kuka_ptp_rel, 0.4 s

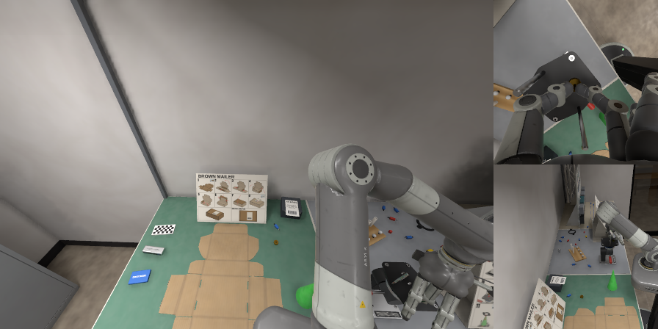R joints -22 45 -83 122 25 69 105, 346 -319 247, -12 -9 -99, -88 47 6, 3, tips 0 -17 175, 30 117 164, 0 9 175, -30 114 165. Torso joints 842. Base. Camera 23 183 903, 75 22 -62, 28 -96 0

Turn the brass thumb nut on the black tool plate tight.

PTP_REL {A1 2.14, A2 -9.10, A3 3.55, A4 0.50, A5 -4.57, A6 -4.35, A7 -16.10}
GRIP(16.1)
SET_thumb({thumb_x 0.0, thumb_y -3.8, thumb_z 0.4})
SET_index({index_x 0.0, index_y 7.8, index_z -7.4})
SET_middle({middle_x 0.0, middle_y 6.2, middle_z 1.7})
SET_ring({ring_x 0.0, ring_y 11.5, ring_z -8.2})
